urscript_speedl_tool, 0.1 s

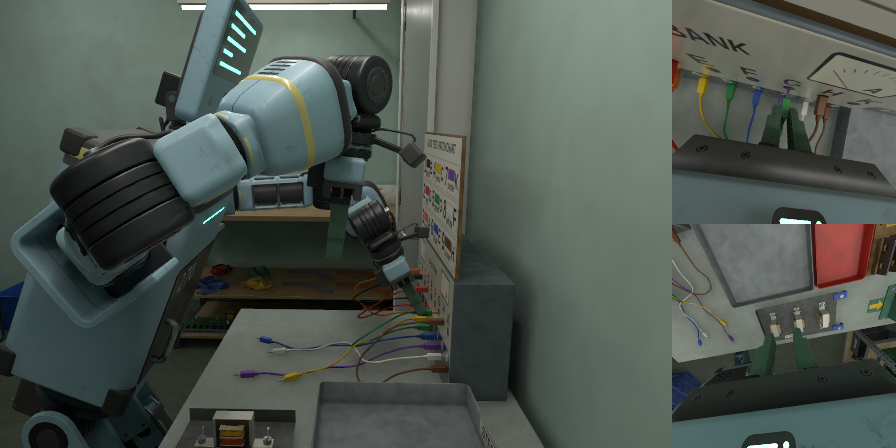R -1 158 644, -12 99 1, -1 0 -100, 25. L 174 372 995, 51 86 -3, -2 -2 -100, 11. Base. Camera 508, 0 19 98, 100 0 0

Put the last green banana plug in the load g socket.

speedl(in_tool([0.000, 0.000, 0.000, 0.00, 0.00, 0.00]), a=5) # right
rq_move(198) # right
speedl(in_tool([0.014, 0.004, 0.009, 0.00, 0.00, 0.00]), a=5) # left
rq_move(255) # left
set_base([0.000, 0.000, 0.00])
